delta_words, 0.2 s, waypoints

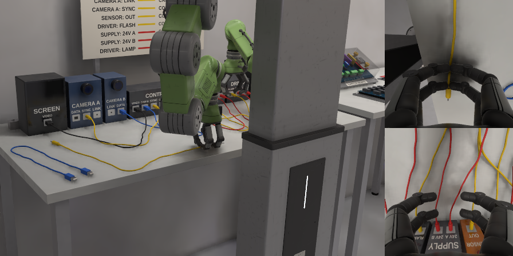R 170 477 1947, 0 100 0, -84 -1 -55, 40, tips 19 -28 130, 18 28 131, -18 28 130, -18 -28 131. L 60 544 1503, 0 100 0, -49 0 87, 0, tips 19 8 131, 18 -5 131, -18 -8 130, -18 8 130. Base. Camera 551, 1 30 95, 100 -2 0

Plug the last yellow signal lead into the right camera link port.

R right 0 close 1t500500500i500500500m500500500r500500500 L up 22t500494497i500509495m500506497r500493497 B500500500
